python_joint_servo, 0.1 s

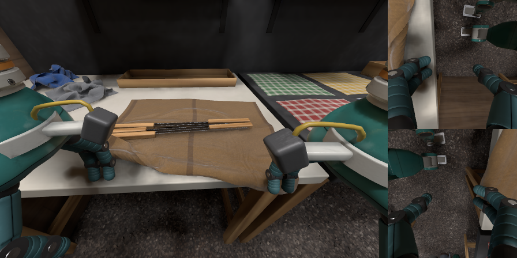R joints 112 51 -121 143 73 -51 114, 235 -139 29, -7 0 -100, 100 -1 -7, 71, tips 0 -44 146, 12 43 147, -12 44 147. L joints 109 54 -116 137 79 -53 103, 269 139 29, -7 -1 -100, -100 0 7, 71, tips 0 44 145, 12 -44 147, -12 -43 146. Torso joints 472. Base. Head -3 40. Camera 193 -4 212, 77 -4 -64, -5 -100 0
right.servo_j([1.963, 0.888, -2.103, 2.488, 1.281, -0.885, 1.984])
right.gripper.move(0.071)
right.move_thumb(0.000, -0.044, 0.146)
right.move_index(0.012, 0.043, 0.147)
right.move_middle(-0.012, 0.044, 0.147)
left.servo_j([1.905, 0.948, -2.022, 2.390, 1.380, -0.929, 1.800])
left.gripper.move(0.071)
left.move_thumb(0.000, 0.044, 0.145)
left.move_index(0.012, -0.044, 0.147)
left.move_middle(-0.012, -0.043, 0.146)
torso.move(0.472)
base.move(0.000, 0.000, 0.000)
head.move(-0.051, 0.698)

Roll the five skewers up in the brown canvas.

right.servo_j([2.005, 0.912, -2.089, 2.492, 1.355, -0.883, 1.934])
right.gripper.move(0.058)
right.move_thumb(0.000, -0.040, 0.146)
right.move_index(0.012, 0.038, 0.147)
right.move_middle(-0.012, 0.034, 0.147)
left.servo_j([1.944, 0.957, -2.021, 2.388, 1.437, -0.924, 1.766])
left.gripper.move(0.067)
left.move_thumb(0.000, 0.042, 0.145)
left.move_index(0.012, -0.042, 0.147)
left.move_middle(-0.012, -0.041, 0.146)
torso.move(0.473)
head.move(-0.049, 0.695)
